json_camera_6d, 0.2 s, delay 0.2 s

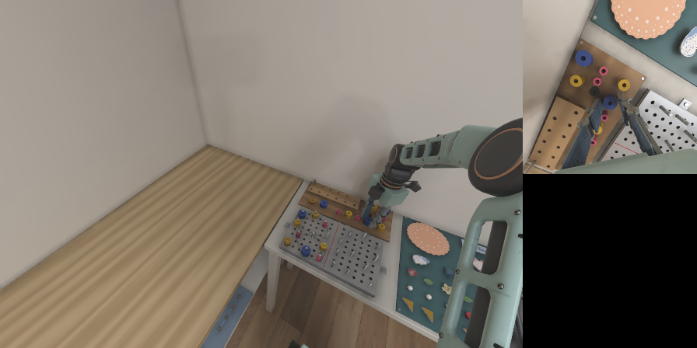R 398 162 746, 0 75 67, 24 65 -72, 35. Base. Camera 647, 0 -75 -66
{"arm": {"position": [0.398, 0.162, 0.746], "rotation": [0.970, -0.158, 0.183, 0.242, 0.648, -0.722], "gripper": 0.035}, "base": [0.000, 0.000, 0.000]}

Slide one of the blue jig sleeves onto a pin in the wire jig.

{"arm": {"position": [0.398, 0.162, 0.746], "rotation": [0.970, -0.158, 0.183, 0.242, 0.648, -0.722], "gripper": 0.022}, "base": [0.000, 0.000, 0.000]}
